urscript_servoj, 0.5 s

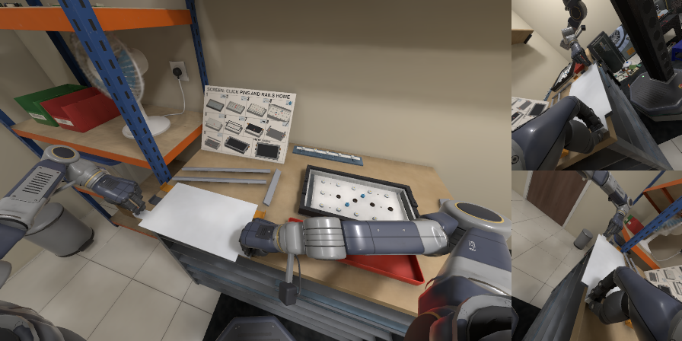R joints 45 75 -101 134 47 -53 32, 314 3 25, 11 12 -99, 42 89 15, 0, tips 15 40 123, 24 51 126, 7 52 125, -10 43 56, -22 42 50. L joints 62 78 -78 50 117 -109 -111, 458 388 25, 1 -17 -99, 25 95 -16, 0, tips 13 -41 123, 21 -52 125, 4 -54 125, -10 -43 56, -22 -42 51. Torso joints 492. Base. Camera 116 -1 512, 73 -2 -68, -3 -100 0
servoj([0.7866, 1.3165, -1.7577, 2.3327, 0.8227, -0.9205, 0.5631]) # right
rq_move(255) # right
set_thumb([0.015, 0.040, 0.123]) # right
set_index([0.024, 0.051, 0.126]) # right
set_middle([0.007, 0.052, 0.125]) # right
set_ring([-0.010, 0.043, 0.056]) # right
set_little([-0.022, 0.042, 0.050]) # right
servoj([1.0801, 1.3613, -1.3567, 0.8763, 2.0409, -1.8975, -1.9335]) # left
rq_move(255) # left
set_thumb([0.013, -0.041, 0.123]) # left
set_index([0.021, -0.052, 0.125]) # left
set_middle([0.004, -0.054, 0.125]) # left
set_ring([-0.010, -0.043, 0.056]) # left
set_little([-0.022, -0.042, 0.051]) # left
set_torso([0.492])
set_base([0.000, 0.000, 0.0000])

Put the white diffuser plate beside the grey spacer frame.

servoj([0.7873, 1.3169, -1.7574, 2.3336, 0.8230, -0.9219, 0.5632]) # right
rq_move(241) # right
set_thumb([0.015, 0.035, 0.123]) # right
set_index([0.024, 0.056, 0.126]) # right
set_middle([0.007, 0.057, 0.126]) # right
set_ring([-0.010, 0.042, 0.056]) # right
set_little([-0.021, 0.042, 0.050]) # right
servoj([1.0798, 1.3614, -1.3559, 0.8770, 2.0409, -1.8959, -1.9312]) # left
rq_move(240) # left
set_thumb([0.013, -0.036, 0.123]) # left
set_index([0.020, -0.058, 0.124]) # left
set_middle([0.004, -0.059, 0.125]) # left
set_little([-0.021, -0.041, 0.052]) # left
set_base([0.000, 0.000, -0.0004])
